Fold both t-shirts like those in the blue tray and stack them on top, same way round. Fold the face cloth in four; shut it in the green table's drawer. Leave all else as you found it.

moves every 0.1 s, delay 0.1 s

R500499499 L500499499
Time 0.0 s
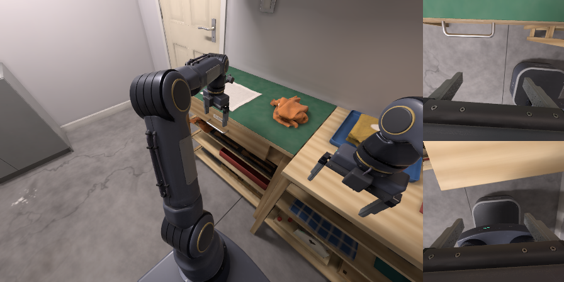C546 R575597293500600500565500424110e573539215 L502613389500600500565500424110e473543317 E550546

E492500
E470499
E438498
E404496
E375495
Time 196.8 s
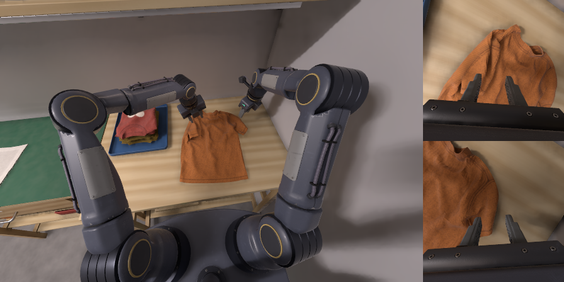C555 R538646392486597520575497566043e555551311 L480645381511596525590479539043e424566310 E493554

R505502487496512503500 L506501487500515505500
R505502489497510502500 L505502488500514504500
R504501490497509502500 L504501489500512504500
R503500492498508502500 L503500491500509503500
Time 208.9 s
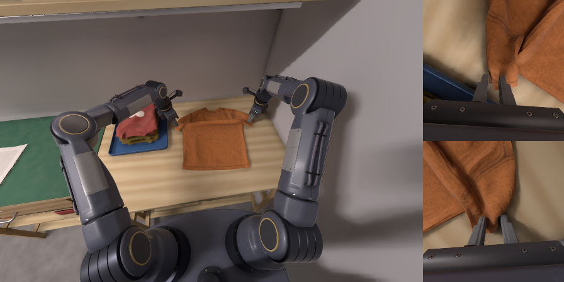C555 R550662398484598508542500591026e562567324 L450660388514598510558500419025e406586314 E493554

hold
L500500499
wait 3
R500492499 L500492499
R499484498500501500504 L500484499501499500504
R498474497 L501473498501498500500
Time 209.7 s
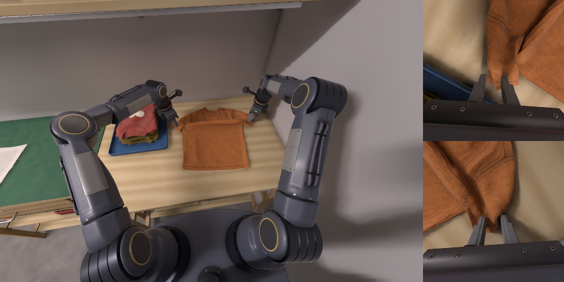C555 R550660398484598508542500591026e562566323 L450659388514598510558500419026e406586313 E493554

R497470496500503500506 L502469496500497500506
R496472493500506499500 L504472494499494500500e502489496
R494479489499510499500 L505480491499490500500
R492485482499514500500 L507486485500486500500
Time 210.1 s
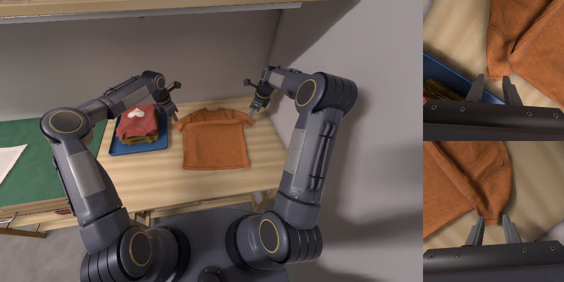C555 R548650396485598509547500588032e561561319 L451648386514598511564500423032e407581311 E493554

R490487475499517500500 L508489479500483501500
R490489468499518499500 L509491473499483501500
R489490463499518499500 L511492468499482500500
R489492458499517499500 L512493464499482500500
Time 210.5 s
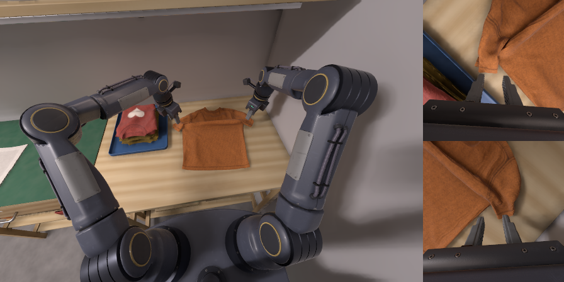C555 R545645385488599511567500574032e559552311 L454644378510599513580500440032e406573306 E493554

R488493455499517500500 L512494462499483500500
R488495453499518500500e493479465 L513495459499482500500e501479481
R489495452499518499500 L513496458499482500500
R489496454499517499500 L513497459499482500500
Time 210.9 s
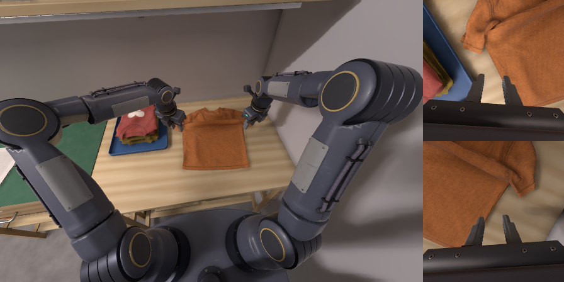C555 R540642367491599513584500555032e557541297 L460642362506599514593500462032e406562298 E493554

R491498456499517500500 L513498461499483500500
R492502459499516500500 L513502462499484500500
R493507460499516500500 L512506464499485500500
R493515462500515500500 L512515464499485500500e507492495
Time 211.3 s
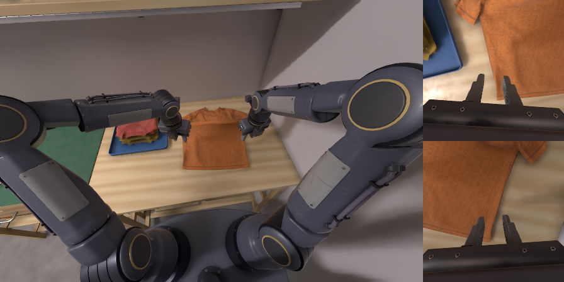C555 R536642350495599513594500534032e557536284 L465642346502599514599500485032e409554291 E493554

R495523464500513500500 L512523466499486500500
R496525468500511500500 L511526470500489500500
R497524473499510500500 L509524474500491500500
R498518480500507500500 L506518480500493500500
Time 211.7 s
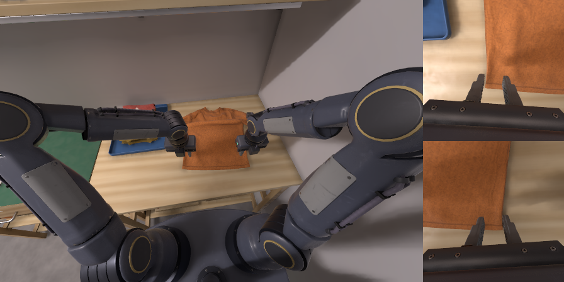C555 R534651336497599514599500516032e556534280 L469651334499599514600500503032e413551290 E493554

R499514485500505500500 L504514485500495500500
R499507491 L502507492500497500500
hold
hold
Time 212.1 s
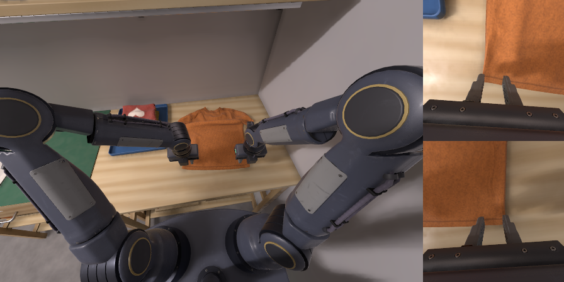C555 R534656331498599514600500510032e552534281 L471656329498599514599500510032e416551292 E493554

hold
hold
R500500500
hold
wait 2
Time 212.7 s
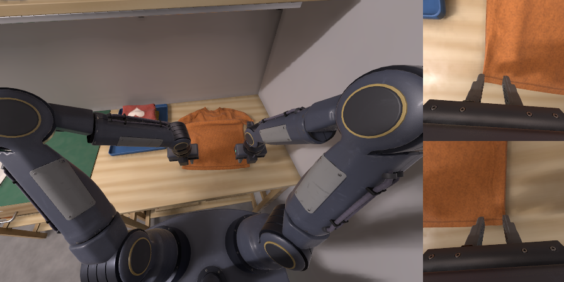C555 R534656331498599514600500510032e552534281 L471656329498599514599500510032e416551292 E493554

R500502499 L500502499
R500504499 L500504498
R500506499 L500507498
R500508499 L500508498
R500509498 L500509498
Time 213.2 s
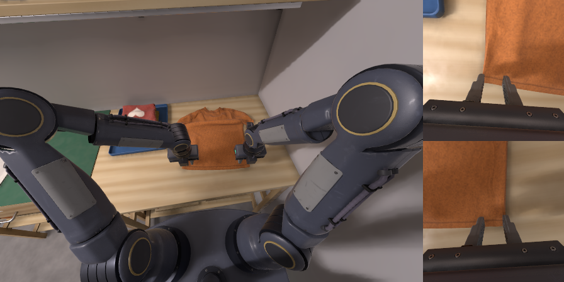C555 R534658331498599514600500510032e551535283 L471658329498599514599500510032e417551293 E493554

R500509498 L500509498
R500508498 L500509497
R501509499 L500508498
R501507499 L500507498
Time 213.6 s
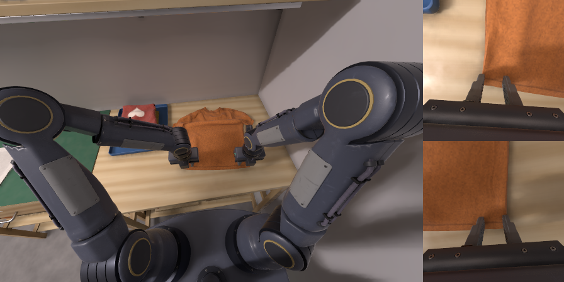C555 R534662331498599514600500510032e549536286 L471662328498599514599500510032e418553295 E493554

R500505499 L500505498
L500503499
L500502499
R500503499
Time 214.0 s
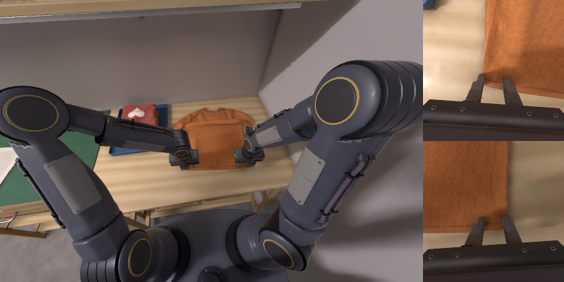C555 R534664331498599514600500510032e548537288 L471664328498599514600500510032e418554297 E493554

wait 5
R500502499500500500494 L500502499500500499494
R499502498 L501502499
R498502498500500500490 L502502499500500500490
R498502498 L503502499
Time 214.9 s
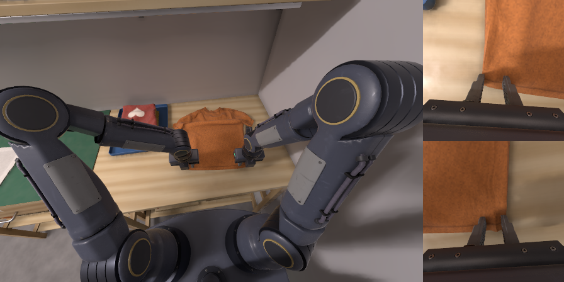C555 R533664331498599514600501510023e548537288 L471664328499599514600500510031e418554296 E493554

R498502499500500500494 L503502499500500500493
R497502499 L502502499
R497502498500500500495 L502502499500500500495
R497502498 L503502500
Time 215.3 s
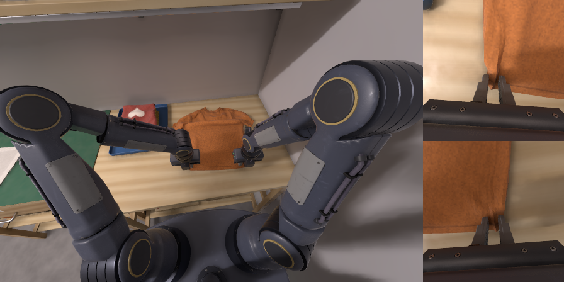C555 R533664331498599514599500510013e547537288 L472664328498599514600500510013e419554297 E493554

R498502498500500500494 L503502500500500499494
R497502498500500500494 L503502499500500499494
R497503498 L503502499
L503502499
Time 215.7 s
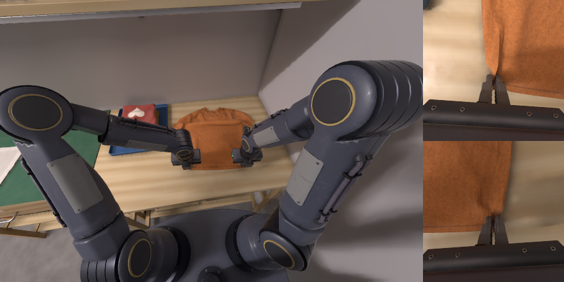C555 R532664331498599514600500510004e546537288 L473664328499599514600500510005e420554297 E493554

R498502499 Le499504504
hold
hold
hold
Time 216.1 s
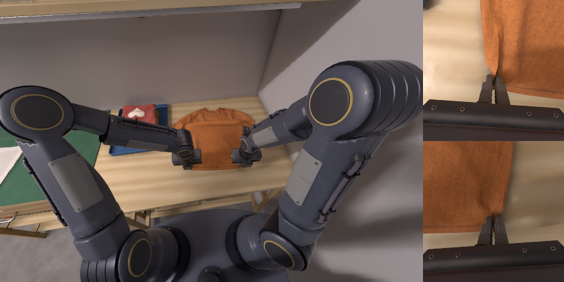C555 R531664331498599514600500510004e546537289 L474664328499599514600500510005e419555298 E493554

R500501496499500500500 L501500496499500500500
R500499493498500500500 L501498492497500500500
R501497488496500500500 L501496487496500500500
R501495485495500499500 L501494484495500499500
R502496483495500499500 L502496482495500499500
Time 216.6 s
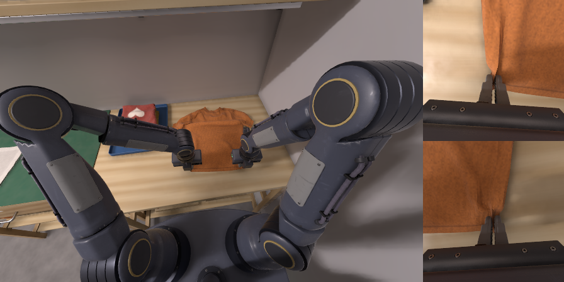C555 R531663328498599511600500510004e547536287 L474663325499599511600500510004e419554297 E493554

R501498483497500500500 L502498481
R502499482497500500500 L502500481498500500500
R502499482 L502499480498500500500
R502500482498500500500 L502500480497500500500
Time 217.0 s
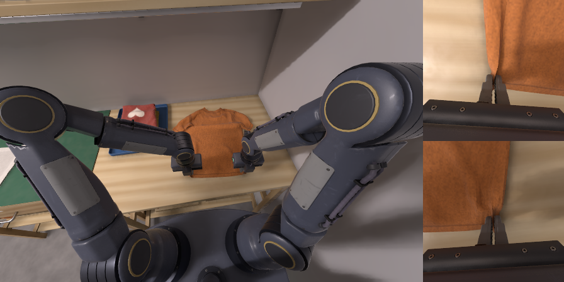C555 R532662322499600506600500510004e549535284 L475662318500600506600500510004e419553295 E493554

R501500482498500500500 L502500480
R501500482498500500500 L502500480498500500500
R502500482498500499500 L502500480498500500500e499499498
R502501483498500500500 L502501481
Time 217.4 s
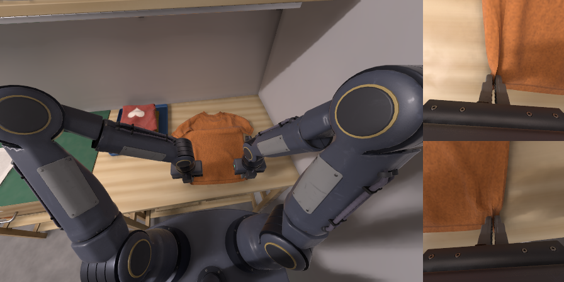C555 R532662315499600503600500510004e550534281 L475662310499600503600500510004e420551294 E493554

R501501484498500500500 L501501483498500499500
R501500487 L502500485
R501500490 L501500489
hold
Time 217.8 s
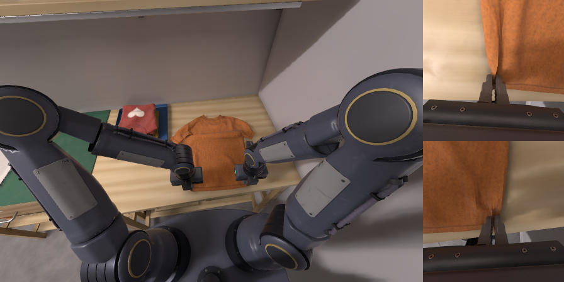C555 R533663309500600501600500510004e552534279 L476662304500600501600500510004e420550293 E493554

R500500497499500500500
L500500499
hold
R501500500500500500512
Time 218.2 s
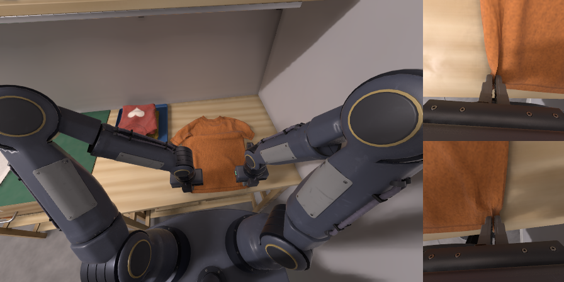C555 R533663307500600500600500510004e552534278 L476662302500600501600500510004e420550293 E493554

R503500500
R505500500500500500526
R507499499
R509498500500500500512
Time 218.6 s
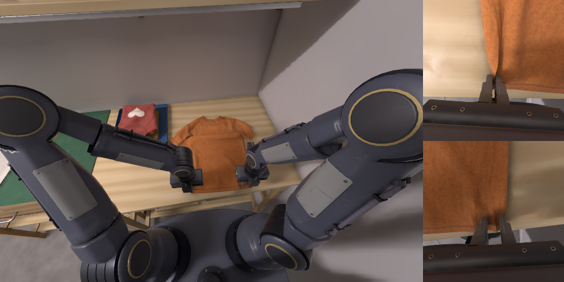C555 R534663308500600500600500510021e553534279 L476663302500600500600500510004e420550293 E493554

R509497500
R507495500
R505491501501500500500
R503486503
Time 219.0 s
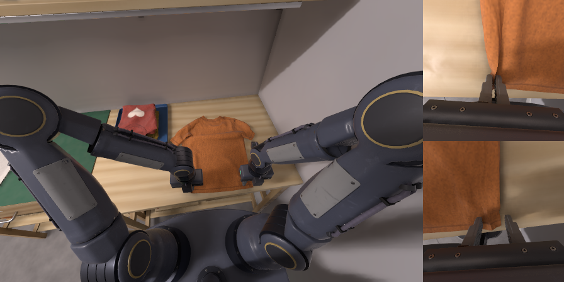C555 R538662308499600500600501510040e556534277 L476663302500600500600500510004e420550293 E493554

R502481505502500500500
R500477508503500500500
R498477513503498500500
R495479518504496500497
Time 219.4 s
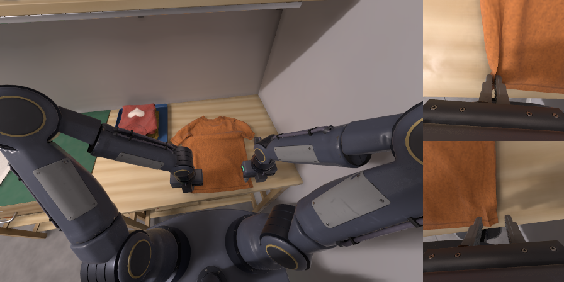C555 R538655310499600502600501510040e564533269 L476663302500600500600500510004e420550293 E493554

R487482525505494501500
R479483530506492501500
R471485534506491501500
R465486537506490501496
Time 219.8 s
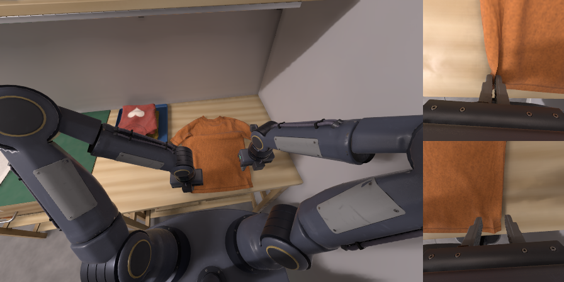C555 R534647320498600508598501518037e565534268 L476663302500600500600500510004e420550293 E493554

R462490536506491502500e469498519
R461492534507491502500
R462495530506491502500
R462497528505491502500
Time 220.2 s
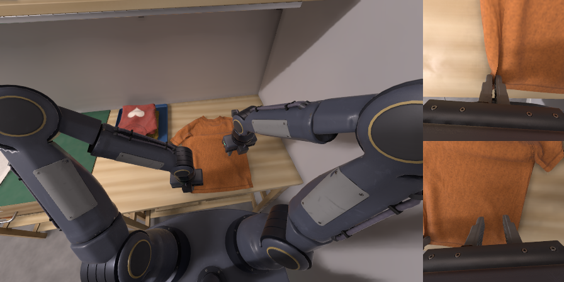C555 R519642335494598516595500531033e553533275 L476663302500600500600500510004e420550293 E493554

R461499526505491502500
R460500523504490503500
R457500521504490503500
R456501521504491502500
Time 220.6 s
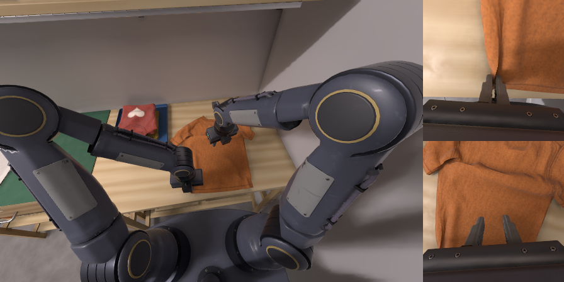C555 R502642346489597521590500543033e542535284 L476663302500600501600500510004e420550293 E493554

R453501520504490502500
R454502518503491502500
R456502517503491503500
R456503516504490503500
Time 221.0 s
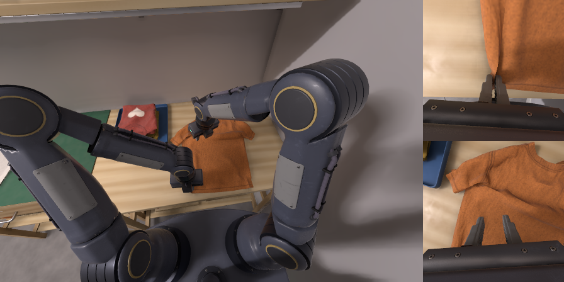C555 R484643355484596524583500555033e532539292 L476663302500600500600500510004e420550293 E493554

R458504514504490503500
R460505511503491502500
R465507510503492502500
R472510507503493502500
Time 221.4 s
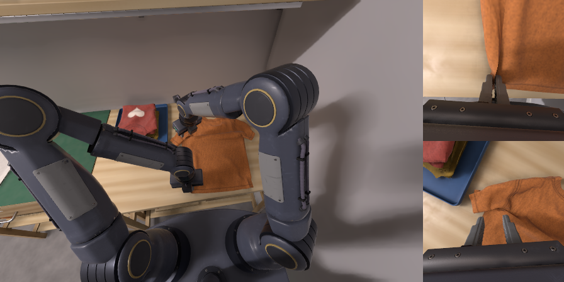C555 R466645361477594525575500566033e523545299 L476663302500600501600500510004e420550293 E493554

R478516505502494502500
R483519503501495501500
R487517502501496501500
R492512501
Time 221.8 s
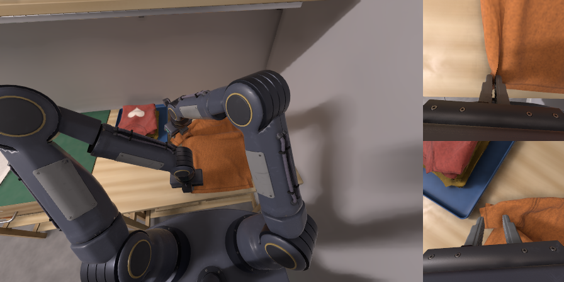C555 R456651363473593525569500572033e517551304 L476663302500600500600500510004e420550293 E493554

R496506500
R499502499
hold
hold
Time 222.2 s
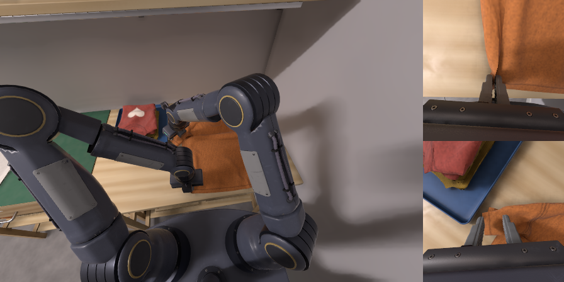C555 R453655364472593526568500574033e515553305 L476663302500600500600499510004e420550293 E493554

R501499500
hold
R501501499
R501504499
R501507499
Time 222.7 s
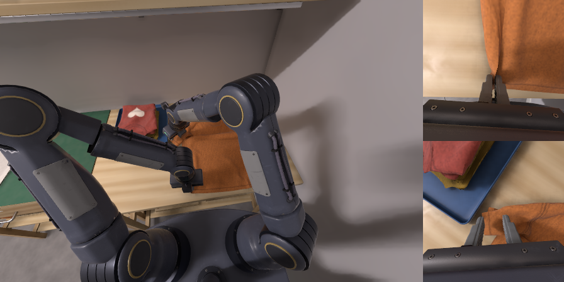C555 R453655364472593526568500574033e515553306 L476663302500600500600499510004e420550293 E493554

R501509500
R501510499
R502510499
R502510499
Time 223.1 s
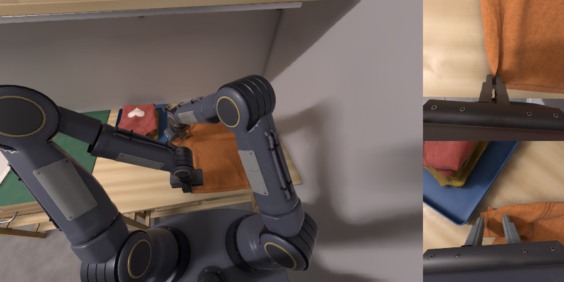C555 R454659364472593526568500574033e514555307 L476663302500600500600499510004e420550292 E493554

R501509499
R501508499500499500497
R501506499
R501504499500500500500
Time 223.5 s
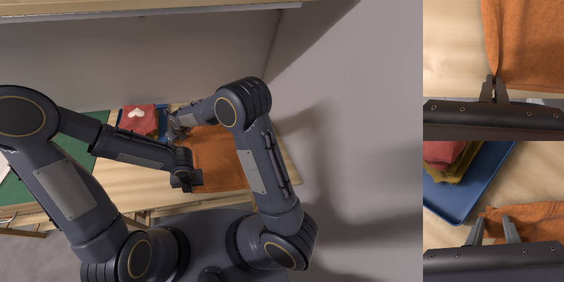C555 R454663364472593525567500574033e513556308 L476663302500600500600499510004e420550293 E493554

R501503499500500500496
hold
R501503499500500500503
hold
hold
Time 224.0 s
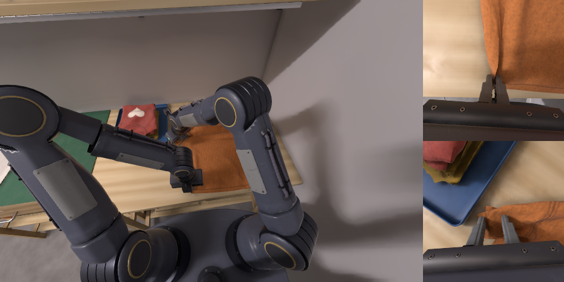C555 R454663364472592526567500574029e513556309 L476663302500600500600500510004e420550293 E493554

hold
R501502499499500500495
R502502499
R502502500500500500490
